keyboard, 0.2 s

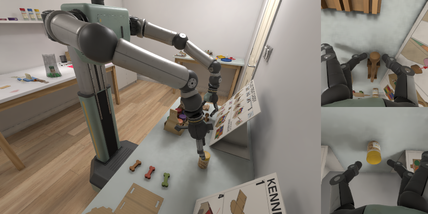R 191 465 434, 32 94 -10, 28 1 96, 61, tips 0 -41 145, 23 103 129, 0 38 147, -23 103 129. L 330 537 818, -10 97 -23, 92 0 -40, 35, tips 0 28 145, 23 -98 133, 0 -25 146, -23 -103 129. Base. Camera 566, 1 51 86, 100 -2 0

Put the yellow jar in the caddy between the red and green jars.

R> d5 f14 s2 x21 thumb 0 7 0 middle 0 -7 0 L> x20 thumb 0 -7 0 middle 0 7 0
